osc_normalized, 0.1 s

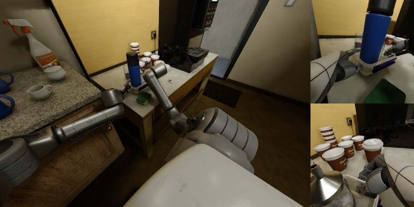R 638 -593 48, 65 14 -75, 20 -98 0, 5, tips 17 38 135, 25 62 136, 6 58 135, -11 56 132. L 575 -389 28, -16 -68 -72, -95 30 -7, 59, tips 26 -88 116, 37 -158 100, 6 -170 105, -25 -160 101. Camera 109 -65 476, 47 -54 -69, -75 -66 0

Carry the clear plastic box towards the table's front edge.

[0.000, 0.000, 0.000, 0.000, 0.000, 0.000, 1.00, 0.010, 0.065, -0.035, -0.006, -0.039, -0.015, -0.003, -0.018, -0.008, 0.000, 0.000, 0.000, -0.001, -0.002, -0.001, 0.000, 0.000, 0.000, -0.14, 0.000, 0.000, 0.000, 0.000, 0.000, 0.000, 0.000, 0.000, 0.000, 0.000, 0.000, 0.000]
